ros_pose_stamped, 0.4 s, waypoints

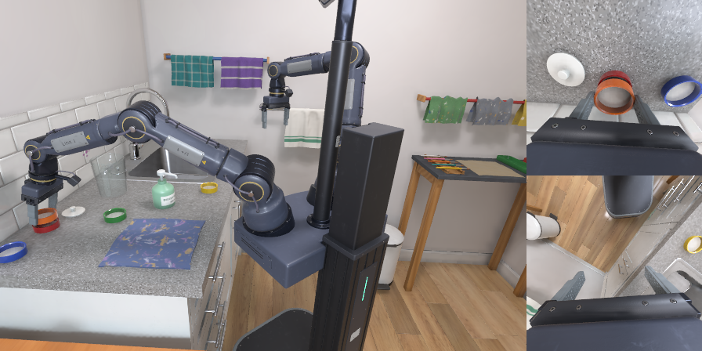R 428 -169 1155, 0 0 -100, 0 100 0, 110. L 477 709 961, 16 20 -97, -77 63 0, 69. Base. Camera -564 657 1451, 73 -56 -39, -60 -80 3
right_pose: {position: {x: 0.4276, y: -0.1692, z: 1.1548}, orientation: {x: 0.000, y: -1.000, z: 0.001, w: 0.001}}
right_gripper: {position: 0.1100}
left_pose: {position: {x: 0.4771, y: 0.7093, z: 0.9611}, orientation: {x: -0.425, y: 0.896, z: 0.056, w: 0.117}}
left_gripper: {position: 0.0691}
base: {forward: 0.0000, left: 0.0000, turn_left: 0.000}

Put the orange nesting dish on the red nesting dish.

right_pose: {position: {x: 0.4275, y: -0.1692, z: 1.1548}, orientation: {x: 0.000, y: -1.000, z: 0.001, w: 0.000}}
left_pose: {position: {x: 0.4766, y: 0.7095, z: 0.9559}, orientation: {x: -0.425, y: 0.896, z: 0.057, w: 0.117}}
left_gripper: {position: 0.0653}
base: {forward: 0.0000, left: 0.0001, turn_left: -0.001}
